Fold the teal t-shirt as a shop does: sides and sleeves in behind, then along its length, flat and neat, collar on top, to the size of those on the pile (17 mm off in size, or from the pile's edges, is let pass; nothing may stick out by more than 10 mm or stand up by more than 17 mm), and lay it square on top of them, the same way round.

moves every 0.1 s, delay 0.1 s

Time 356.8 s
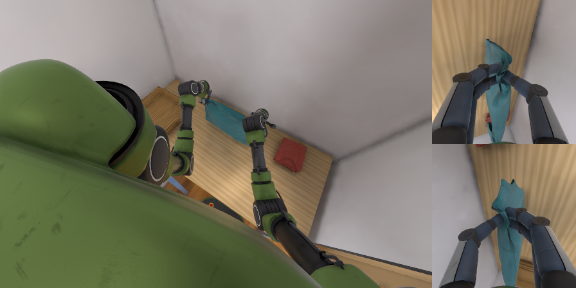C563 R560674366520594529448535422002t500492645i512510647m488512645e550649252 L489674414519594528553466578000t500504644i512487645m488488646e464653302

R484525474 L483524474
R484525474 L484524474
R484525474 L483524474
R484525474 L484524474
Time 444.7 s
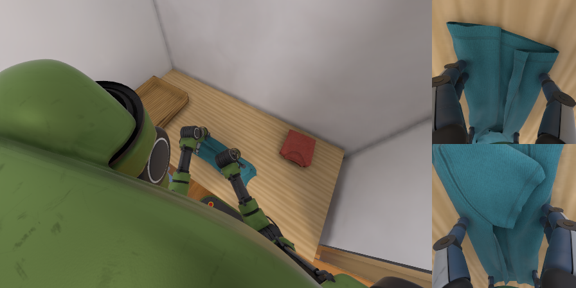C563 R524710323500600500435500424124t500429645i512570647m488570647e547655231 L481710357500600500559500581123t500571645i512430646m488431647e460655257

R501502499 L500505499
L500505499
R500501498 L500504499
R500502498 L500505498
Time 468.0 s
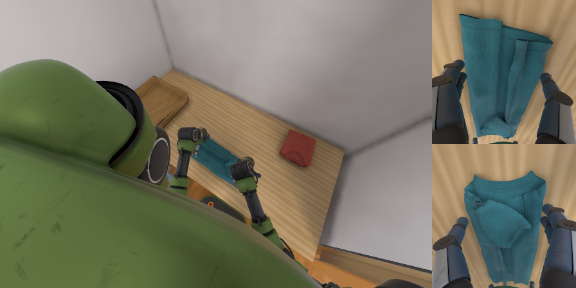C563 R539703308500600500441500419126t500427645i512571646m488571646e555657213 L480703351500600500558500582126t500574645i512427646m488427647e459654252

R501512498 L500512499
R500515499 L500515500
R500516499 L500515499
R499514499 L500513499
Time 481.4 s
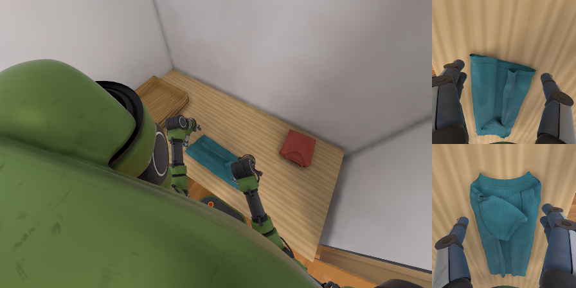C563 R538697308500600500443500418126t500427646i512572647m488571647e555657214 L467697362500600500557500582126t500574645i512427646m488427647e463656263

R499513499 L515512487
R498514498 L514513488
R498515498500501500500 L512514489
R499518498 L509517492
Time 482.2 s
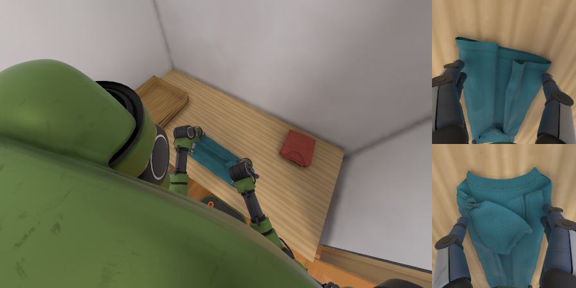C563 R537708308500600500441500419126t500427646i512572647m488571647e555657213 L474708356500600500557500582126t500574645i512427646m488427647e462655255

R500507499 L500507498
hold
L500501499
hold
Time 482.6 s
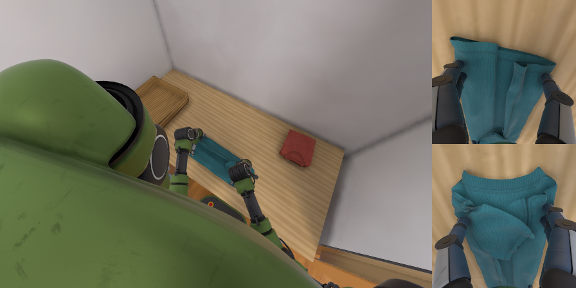C563 R537711308500600500441500419126t500427646i512572647m488571647e555657213 L474711356501600500557499582126t500574645i512427646m488427647e462655255

Ri500500499
hold
hold
hold
Rt500500499 L500499500
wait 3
Rt500500501 L500500499
R500501499 L500501499
L500503499
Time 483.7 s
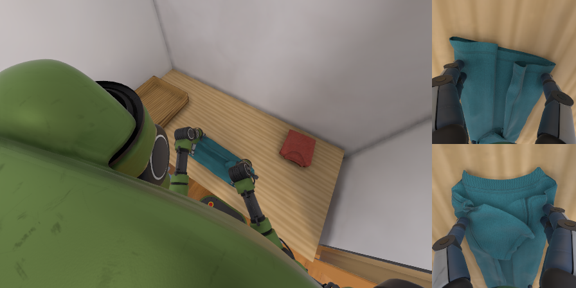C563 R537711308500600500441500419126t500427645i512572646m488571647e555657213 L474711356501600500557499582126t500574645i512427646m488427647e462655255

R500502499 L500504499
Ri500500501 L500504499
R500502499 L500505499i500501500
R500502500i500499501
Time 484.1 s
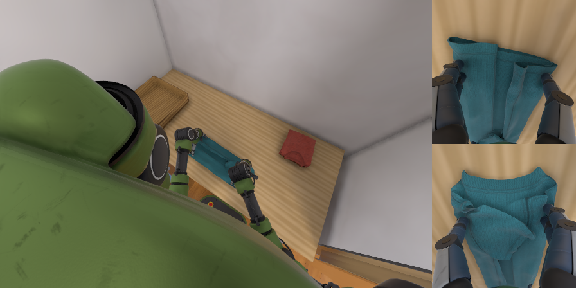C563 R537711309500600500441500419126t500427646i512572646m488571647e555657213 L474712356500600500557499582126t500575645i512426646m488426646e462655255

Rm500500499 Lt500499501
Li500502501m500502501
Rt500500499
hold
Ri500498500m500500501
Rt500501500 Li500503501m500503501
R500502500m500499501 L499503499
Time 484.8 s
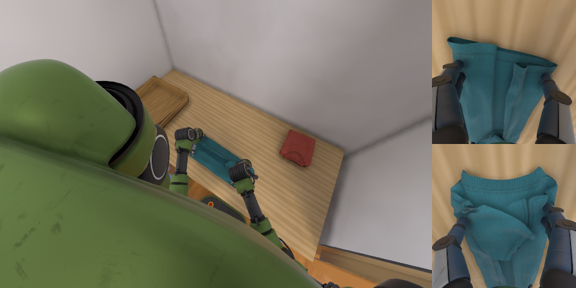C563 R537711309500600500441500419126t500427645i512572647m488572646e555657213 L474712357501600501557499582126t500575646i512426646m488426646e462655256

hold
R500503499t500501501 L499503500499498500500t500498501i500503502m500503501
L498503501500497500500
L498503501500496500500
Rt500501501m500498501 L497504501500496500500
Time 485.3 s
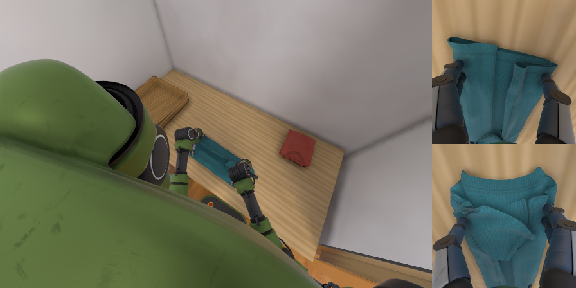C563 R537712309500600500441500419126t500427645i512572646m488572646e555657213 L474712357501600501555499583126t500575646i512426647m488427646e462655256

Ri500498501 L497504501500496500500m500503501
L497503501500495500500i500503501
L497503501500495501500
L498504501500496500500t500497500i500504501
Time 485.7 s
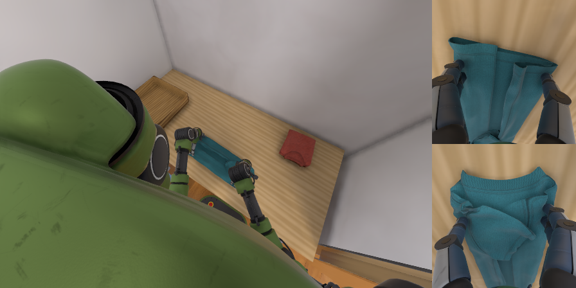C563 R537712309500600500441500419126t500427646i512572646m488572647e555657213 L473712357500600501550499586126t500575646i512427647m488427647e462655256

L498504500500497500500
hold
Rm500498501 L499503500
L499503500500499500500t500498501
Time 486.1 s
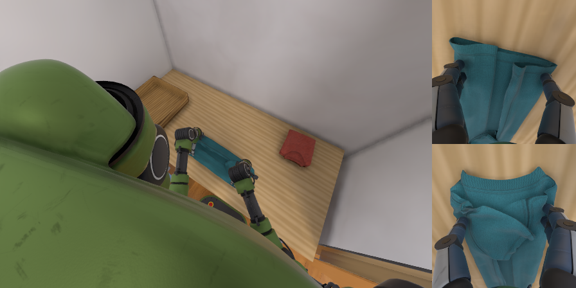C563 R537711309500600500441500419126t500427646i512572647m488572647e555657213 L473712358500600500548499588126t500574645i512427647m488427647e462655256

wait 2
Rt500502501 L500503499t500499501m500502501
R501502500
R501501500 L500501499i500503501
R501498500t500502500 L500498499t500499501
R501491500 L501491500
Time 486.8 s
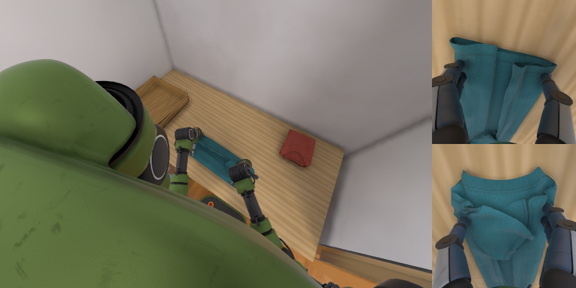C563 R538711309500600500441500419126t500428646i512571647m488572647e555657213 L473712358500600501548499588126t500574646i512427647m488428647e462655256

R502483501 L502484500m500501501
R504479504t500499500i500501500m500499500 L506479501i500499500m500499500
R508479508m500501500 L511479503500501500500t500501499
R513485513500499500500 L518484505500502500500i500498499m500499499
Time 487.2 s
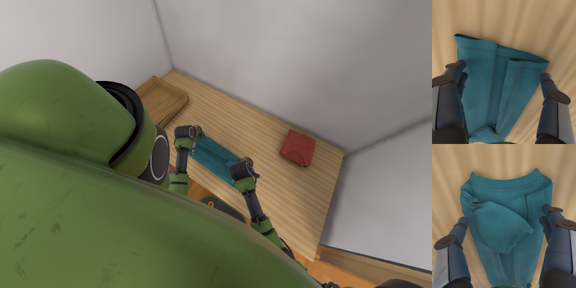C563 R539705310500600500441500419126t500428646i512571647m488570647e555657214 L475706358500600500548499588126t500573646i512428647m488428647e461655256

R518490519 L524490507500503500500
R521495522 L529495508500503500500
R523498524500499500500 L532498509500503500500
R524499524 L533499510500503500500
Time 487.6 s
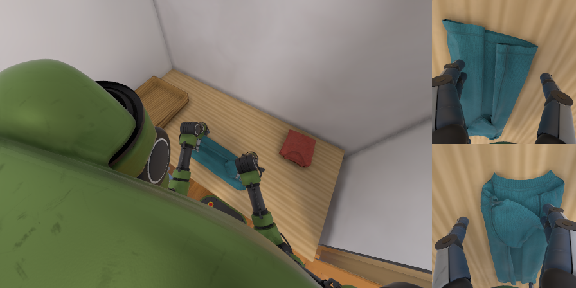C563 R545703316500600499442499419126t500428646i512572647m488572647e554657217 L482703360500600500551500586126t500574645i512427647m488427647e460656259

R524499525501499500500 L533499510500503500500
R524499525501499500500 L533499509500503500500
R524499524 L532498509500503500500
R522500522500499500500 L530499508500503500500
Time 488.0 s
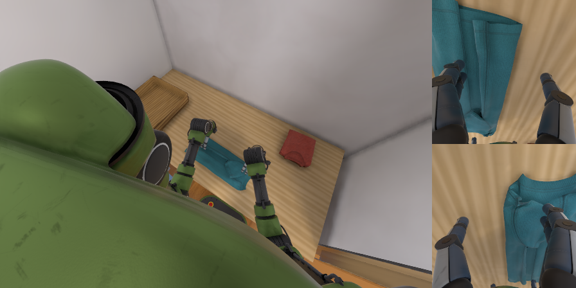C563 R553703325500600500443499418126t500428646i512572647m488572647e553657224 L494703364499600500554500584126t500574645i512427646m488427647e459657266

R520500519 L527499508
R514500514501499500500 L520499505500502499500
R509500508 L512500503
R504504503 L505504500
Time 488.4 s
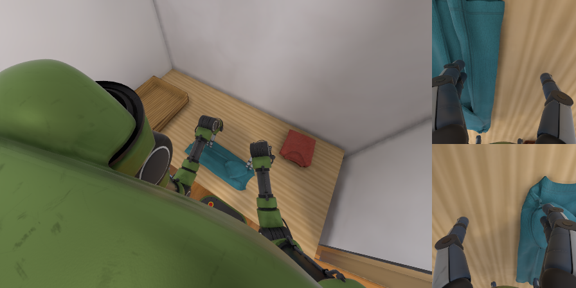C563 R560703331499600500444499417126t500428646i512572647m488572647e553656231 L503703366500600500556500583126t500574645i512427646m488427647e461657272

R501510500 L501510499
R500516499 L500516499
R500519499 L500519499
R500518499 L500518499
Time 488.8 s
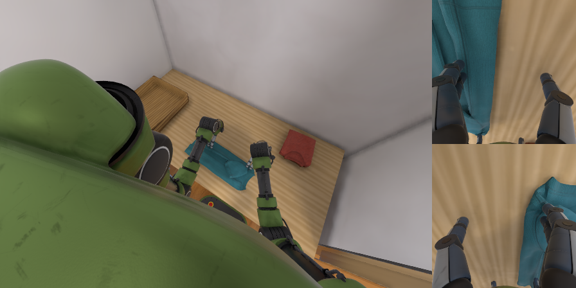C563 R560707332500600500444500417126t500428646i512572647m488572647e554656231 L503707367500600500556500583126t500574645i512427646m488427647e461657272

R500515499 L500514499
R500509499 L500509499
L500505499
R500502499m500500499
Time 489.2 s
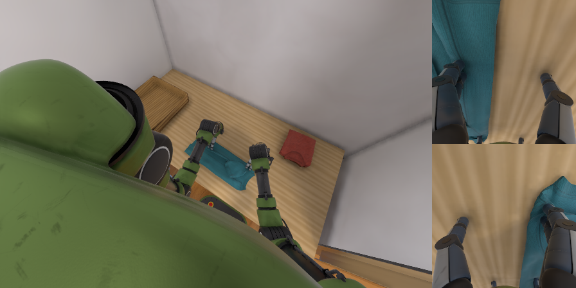C563 R560711332499600500444500417126t500428646i512572647m488572647e554656231 L503711367500600500556500583126t500574645i512427646m488427646e461657272

R500501499i500499500 L500501499
R500496499 L500497499
R498489499m500499500 L499491499
R492480503 L496483501
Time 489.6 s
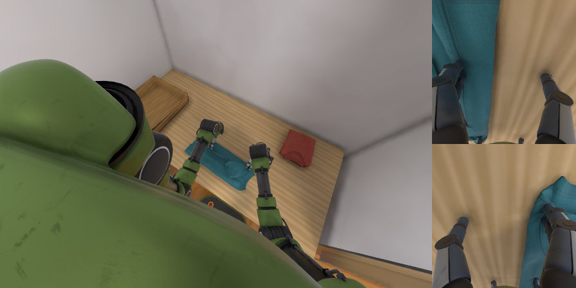C563 R560711332499600500444499417126t500428646i512572647m488572646e554656231 L503711367500600499556501583126t500574645i512427646m488427646e461657273

R482475507 L491478504
R468478514 L483481510
R455485519 L477489515
R447493523 L478497514
